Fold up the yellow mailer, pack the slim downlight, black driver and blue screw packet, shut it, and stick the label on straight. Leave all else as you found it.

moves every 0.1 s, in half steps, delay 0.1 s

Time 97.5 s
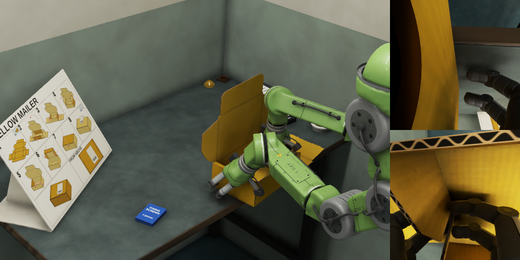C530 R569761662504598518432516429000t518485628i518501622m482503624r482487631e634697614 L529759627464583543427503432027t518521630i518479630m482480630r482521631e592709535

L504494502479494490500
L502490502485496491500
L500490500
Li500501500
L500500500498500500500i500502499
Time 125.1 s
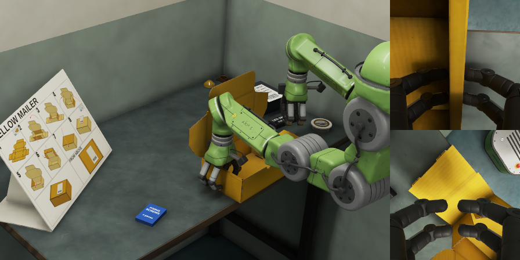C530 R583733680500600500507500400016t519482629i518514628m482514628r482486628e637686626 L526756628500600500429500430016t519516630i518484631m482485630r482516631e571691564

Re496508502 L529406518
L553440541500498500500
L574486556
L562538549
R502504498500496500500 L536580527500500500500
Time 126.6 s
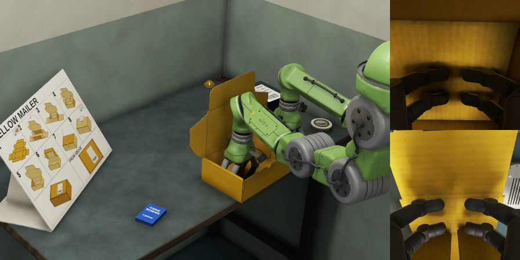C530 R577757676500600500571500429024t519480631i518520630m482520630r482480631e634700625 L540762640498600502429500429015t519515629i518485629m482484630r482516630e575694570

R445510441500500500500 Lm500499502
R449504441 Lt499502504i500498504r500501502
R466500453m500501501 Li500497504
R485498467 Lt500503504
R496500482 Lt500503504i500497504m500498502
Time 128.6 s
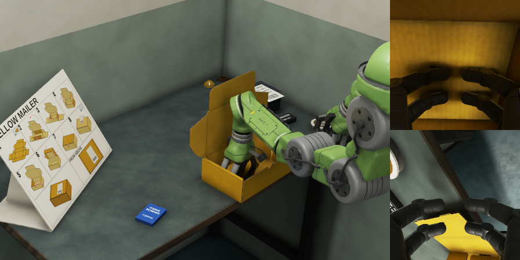C530 R611752684469590531520538410024t519480631i518520630m482521631r482480631e666713599 L540762640498600502429500429014t518515630i518486630m482484631r482516631e575693571

Li500490505
Lt501508506
R496502502 Lm500498501
Li500490506
R496502502 Li500490506
Li500490506
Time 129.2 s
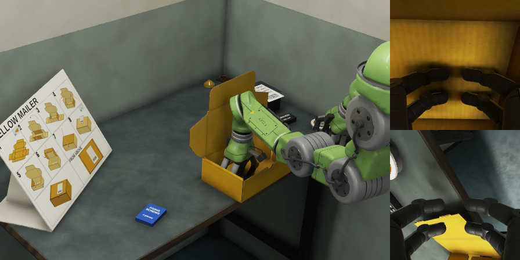C530 R611753684470590531520537409024t519480631i518520630m482521631r482480631e666713599 L540762641498600502429500429015t519515630i518485630m482483631r482516631e575693571

Lt500508506i500489506
Lt500509506
R498502500t500495500i500506501m500505500r500495500 Lr500501501
R500508500t500489500i500511500m500511500r500489500 Lr500501500
R500514500 Li500488506
R500516500i500507500 Lt499509506
R500518500t500498501 Lm500498500
R498526502t500499500 Lm500499500
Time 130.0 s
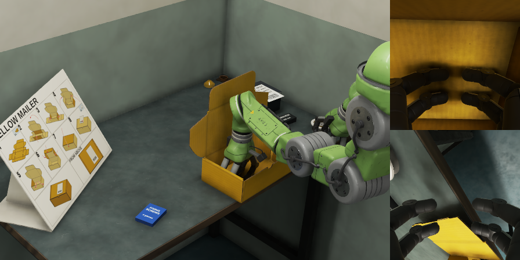C530 R611755684469590531520537409045t519469631i518530630m482531631r482469631e666713599 L540762641498600502430500429015t519516630i518485630m482483631r482517631e575693571

R487526511 Lt500509506i500488506
R470516528
R463494533
R476470520 Li500488506
R488452501500498504500 Lt500509506
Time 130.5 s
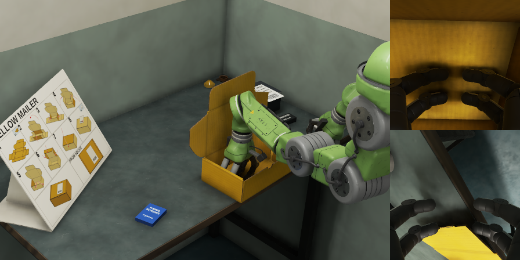C530 R606759688470590530520537409047t519469631i518531631m482531631r482469631e663714604 L540762641498600502430500429016t518516630i518484630m482483631r482517631e575693571

R487440489493494507500e495494512 Lm500501500e502510494
R475434482485492511500
R462428473477488514500 Li500487506
R449428460469486515500
R440434449463484513500m500499499 Lr500499500
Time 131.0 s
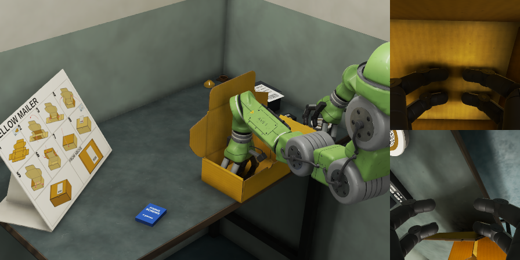C530 R601744685462590521522531407047t519469631i518531631m482532631r482469631e661710608 L540762641498600502429500429016t518516630i518484630m482483631r482517631e575693571

R435448440459486507500
R429464436458490502500m500499499
R439478443464492501500
R467490467
R489498489492498499500 Li500487507
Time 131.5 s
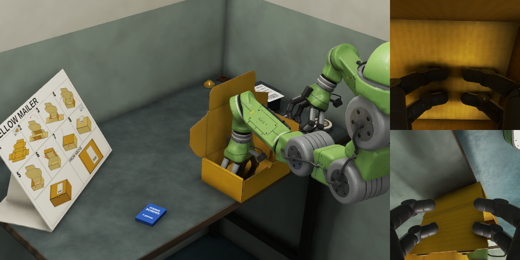C530 R585732670456589488530502405047t519468631i518531631m482531630r482469631e653700617 L540762641498600502429500429017t518516630i518484630m482484631r482516631e575693571

hold
Rm500500501
R489502489494500498500
R467506467481500492500
R452514450474502480500
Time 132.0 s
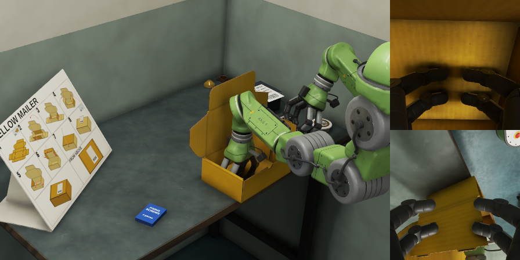C530 R583732668456588483531497405047t519468631i518531631m482531630r482469631e652699618 L540762641498600502429500429017t518516630i518484630m482484631r482516631e575693571

R452524450475510462500m500501500
R465526465486518453500 Lt500509505
R475520484498526458500
R484514499505530462500m500501501 Li500487508
R488512505507530464500
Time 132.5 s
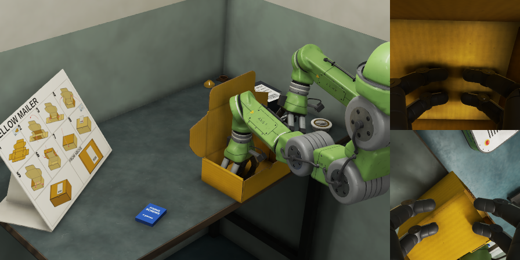C530 R575737658481594472515474405047t519468631i518531631m482531630r482469631e640691622 L540762641499600502429500429017t518516630i518484630m482484630r482516630e575693571

R483512511511538467500
R476514520517554469500 Li500487508
R472514526524568476500 Lr500501500
R474514524526572482500
R478516518523568490500 Lt500508505
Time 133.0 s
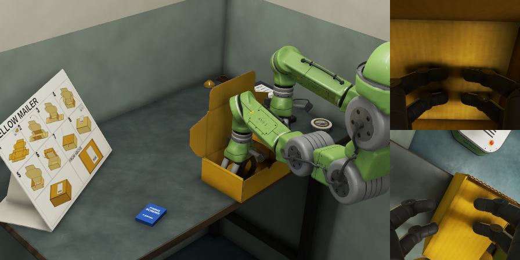C530 R570740662499599486469487406047t519468631i518531631m482532630r482469631e631686624 L540762641499600502429500429017t518517630i518484630m482484630r482516630e575693571

R483520513518562498500
R487524507512546501500 Lt500506504i500492506m500501500r500499500
R494532501506524501500 Lt500499500i500502500m500505498r500495498
R496530500 Lt500495498i500508497m500509496r500491496
R498520498m500501502 Lt500494498i500511496m500510495r500490495
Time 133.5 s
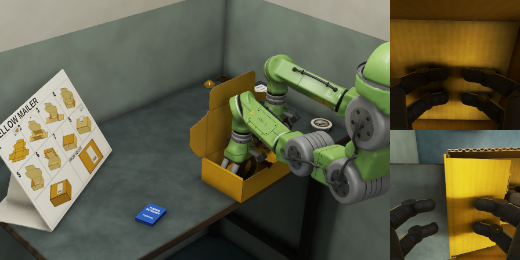C530 R566746665500600499429500430047t519468631i518531630m482531630r482469631e629688622 L540762641499600502429500429017t518517629i518484629m482486630r482514629e575693571

R500508498m500501502 Li500509497m500506497r500494497
Lt500498502i500502501m500500501r500500501
Lt500501503i500497503m500496502r500503502
R502514498 Lt500503504i500494504m500494503r500505503
R498534496 Lt500504504i500493504m500494503r500506503
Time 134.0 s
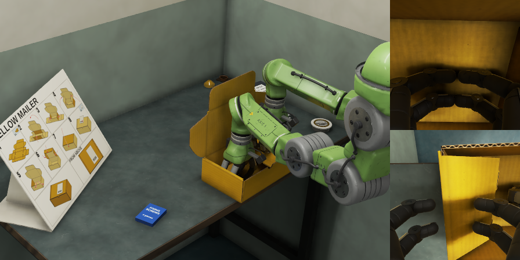C530 R566747665500600500429500429047t519468631i518531631m482532631r482469631e629688622 L540763640498600501429500429002t518511625i518493625m482493626r482507626e575693571

R497550494
R498554496 Lt500504504m500495503r500505503
R500542498 Li500494504r500505503
R502522500m500499500
Lt500504504i500494504m500496503
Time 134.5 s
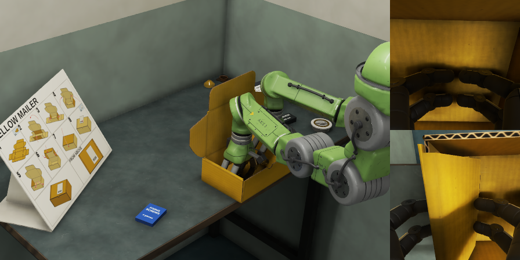C530 R565757664501600499429500429048t519468631i518532631m482533632r482469631e629692621 L540763640498600502429500429005t518512626i518491626m482489627r482510627e575694570

R502502500m500499499 Lm500496503
Lr500504503
Rt500504500m500500501r500505500
R504500502t500510500m500500501r500511500
R506498504t500511500r500512500
R505498506t500511500r500512500 Lm500496503r500504503
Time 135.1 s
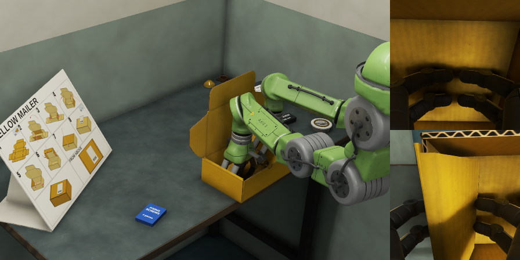C530 R566758664500600500429500429044t519473631i518532631m482533632r482473631e629692621 L540763640498600502429500429006t518512626i518490626m482489627r482511627e575694570

R505498506t500508500r500505500
R504496504t500497498i500493498m500493498r500504497
R504496504t500503495i500479492m500478492r500514491
Rt500511491i500470485m500469485r500524483
R504502502t500515491i500472484m500471484r500525482
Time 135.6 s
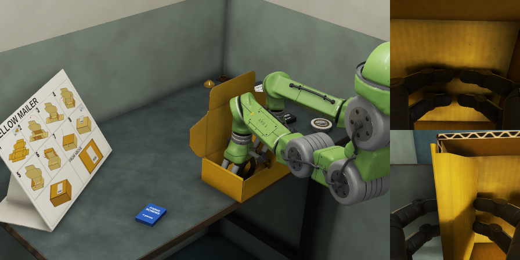C530 R567757666500600500429500429031t519480629i518527629m482528631r482484629e630692622 L540763640498600502429500429007t518512626i518490626m482489627r482511627e575694570

R502502502t500510495i500479489m500478488
R498502500t500513496i500485496m500486494r500526483
R500506500t499512496m500487495
R500514500m500486494r500525482
R500522500t500509494m500486493r500523482
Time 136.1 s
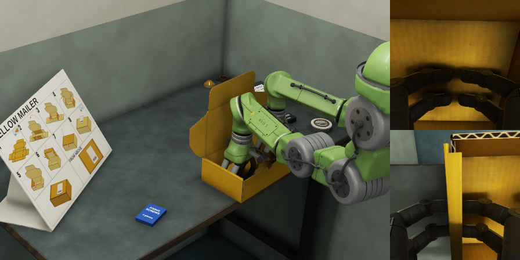C530 R568757667500600500429500429007t519491626i518513624m482513625r482491628e630692622 L540763640498600502429500429008t518513627i518489627m482488628r482512628e575694571

R502526500t501506496i500488495m500489494r500518487
Rt500502499i500493499m500494498r500513492
Rt500499501i500497501m500498500r500509496
Rt500497502i500499501m500500501r500506498
Rt500496502i500501501m500502501r500504499
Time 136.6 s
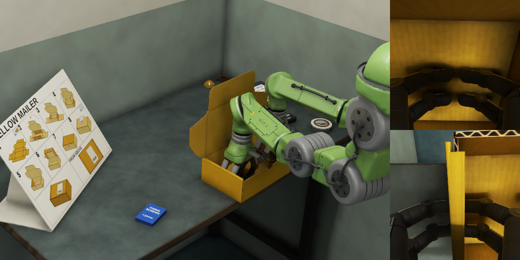C530 R568759667499600500429500429007t518491626i518514626m482514626r482492627e630693622 L540763640498600502429500429008t518513627i518489627m482488628r482512628e575694571

R500508496505500506500t500496502i500503501m500504502r500502500
R499492494516498523500t500497504i500501505m500500505r500492504
R501484490525498538500t500498503i500500505r500491505
R503484492529498541500r500491504
R502490494529496541500i500499500m500498500r500497501
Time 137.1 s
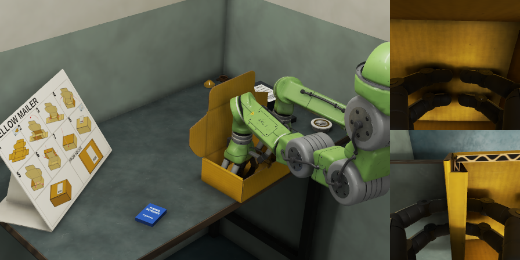C530 R568758667485598510430496429014t519486630i518516631m482516631r482487630e639699616 L540763640498600502429500429008t518513627i518489627m482488628r482512628e575694570

R502492496527496540500i500499499r500501499
R502496496521496532500
R502498498513498517500
hold
hold
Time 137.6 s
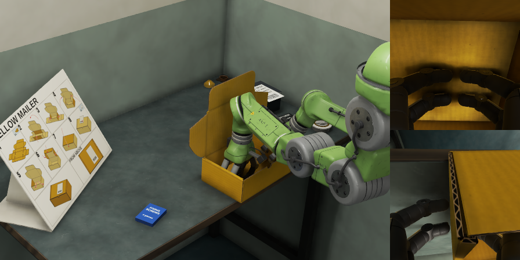C530 R568756666458587527434491426013t519486630i518515631m482514631r482485631e656708604 L540763640498600502429500429008t518513627i518489627m482488628r482512628e575693571

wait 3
R500500498
hold
hold
R500500500
hold
Rt500502500i500498500m500498500r500502500 L503516492
Rt500502499i500497498m500496498r500504498 L502480494t500504503i500495503m500496502r500504502
Rt500508496i500487493m500487493r500513493 L500434496t500505503i500493503m500494502r500505502
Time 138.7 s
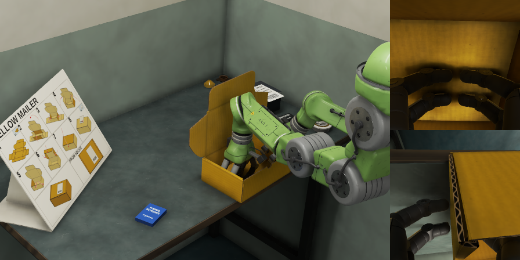C530 R568756666458587527433491426013t519486630i518514631m482514631r482485631e656708604 L540763640498600502429500429008t518513627i518489627m482488628r482512628e575694570

Rt500500499i500498499m500498499r500502499 L500394500t500504502i500494502m500495501r500505501
Rt500505497i500492496m500491496r500508496 L502384504502502498500t500503501
Rt500510495i500486492m500485491r500516491 L514402529502506496500
Rt500511493i500484490m500483489r500517489 L523426560502508496500
R500500500500500502500t500508495i500487492m500486491r500515491 L537462585502508496500
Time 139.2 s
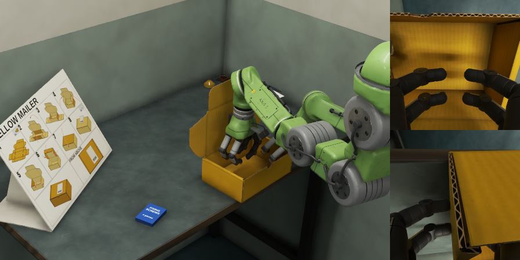C530 R568756666458587528433491426005t519489629i518510629m482510629r482489629e656708603 L541741643499600503428502430022t518519631i518481630m482482630r482519630e575684572

Rt500506496i500490495m500489494r500511493 L546492596504508496500
R500504498t500504498i500493497m500492496r500509496 L558514593506510497500
R502506496t500503499i500495498m500494497r500507497 L563522584506510499500
R502506496t500502499i500496498m500495497r500505497 L546528552
Ri500497499m500496498r500504498 L518530520
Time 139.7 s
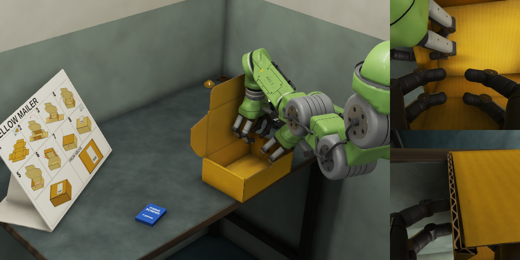C530 R567756666457586528433491426005t519489629i518510629m482510630r482489630e656708603 L553739666503600505423505436023t518519631i518481631m482481630r482519630e576675589

Rt500501499i500498499m500496498r500503498 L502528500
L498524498
L498524496m500499501
Rt500503499i500496498m500494497r500505497 L498530496
Ri500495497m500493496r500506496 L499530494m500498503
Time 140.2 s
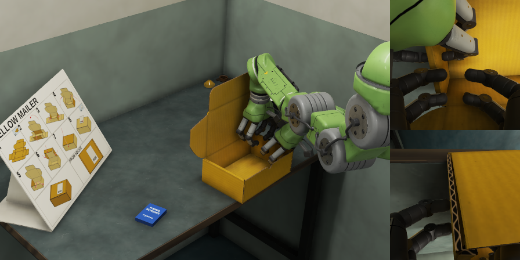C530 R567756666457586528433491426007t519488629i518510629m482511630r482489629e656708603 L556744669503600507422507437021t518519631i518482629m482483628r482519630e577676591

Rr500506497 Li500497504m500497504
Lm500496505
Ri500495498 Li500496505m500495505
Rt500504498i500493496m500491495r500508496 L499524494i500496506m500495506
Rt500510494i500484490m500483488r500516490 L499508494i500495506m500495506
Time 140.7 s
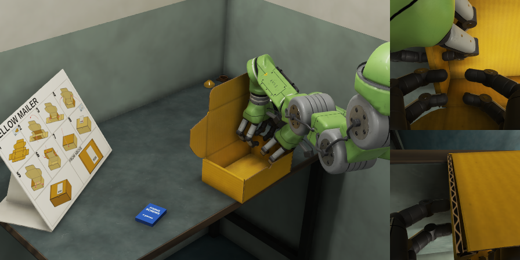C530 R567756666457586528433491426006t519489629i518510629m482511630r482489629e656708604 L556744669503600509422508438021t518519631i518483628m482483628r482519630e577677591

Rt500516488i500476481m500474479r500525481 L497488490i500495506m500494506
Rt500517488i500475480m500474478r500526480 L483464466496498502500
Rm500474479 L465444439496496502500i500499501e492504457
Ri500475481e498508502 L447444413496494502500i500502498m500502498e492502471
L434458404494494501500i500503497m500503497e481506444
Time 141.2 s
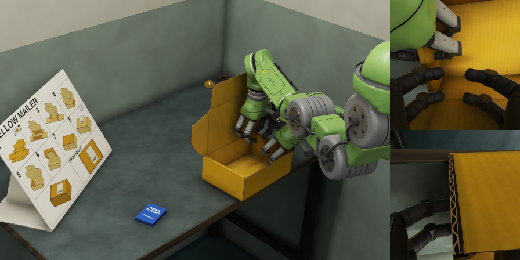C530 R568757667457586527433491426005t519490629i518510629m482510629r482489629e656708603 L552738663502600507423506436026t518519631i518478634m482477634r482519630e576677586

R496502504 L417474409494494501500m500503497
R489500511 L406482420496494502500
R480500520500502500500 L400488427494496501500
R474500528 L395490431494496501500
R469500532 L395492433494494501500
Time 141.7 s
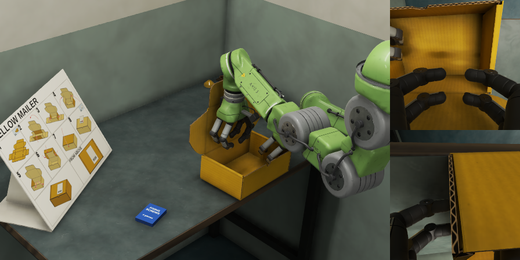C530 R565757669458586528433491426005t519490629i518510629m482510629r482489629e654708605 L531731642501600504426503432023t518519631i518481631m482480631r482519630e569678574

R469500534 L401492437496494502500
R473500530 L435492456
R478500524500502502500 L476496480
R487500515 L500498496498500502500
hold
